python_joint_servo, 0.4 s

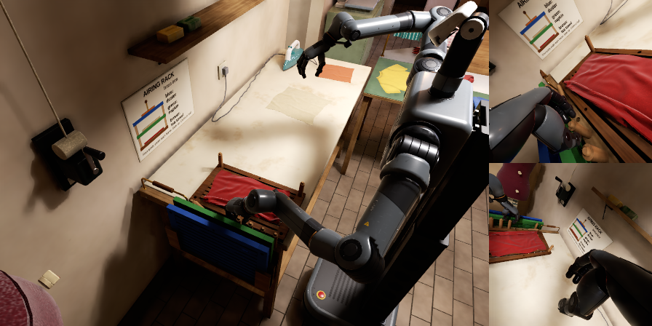R joints 91 109 -81 133 104 -49 8, 500 -258 1261, 0 0 -100, 81 58 0, 40, tips 17 19 124, 26 75 125, 6 75 125, -15 75 121. L joints 4 68 -37 111 32 -40 41, 519 328 933, -1 0 -100, -99 17 1, 27, tips 17 -25 123, 25 -69 125, 6 -69 125, -13 -40 67. Torso joints 811. Base. Camera 169 935 1885, 35 -64 -69, -88 -48 0
right.servo_j([1.584, 1.903, -1.412, 2.320, 1.822, -0.854, 0.147])
right.gripper.move(0.040)
right.move_thumb(0.017, 0.019, 0.124)
right.move_index(0.026, 0.075, 0.125)
right.move_middle(0.006, 0.075, 0.125)
right.move_ring(-0.015, 0.075, 0.121)
left.servo_j([0.074, 1.191, -0.638, 1.930, 0.563, -0.690, 0.707])
left.gripper.move(0.027)
left.move_thumb(0.017, -0.025, 0.123)
left.move_index(0.025, -0.069, 0.125)
left.move_middle(0.006, -0.069, 0.125)
left.move_ring(-0.013, -0.040, 0.067)
torso.move(0.811)
base.move(0.000, 0.000, 0.000)

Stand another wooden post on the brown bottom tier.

left.servo_j([0.075, 1.166, -0.649, 1.902, 0.545, -0.677, 0.702])
left.gripper.move(0.028)
left.move_index(0.026, -0.069, 0.125)
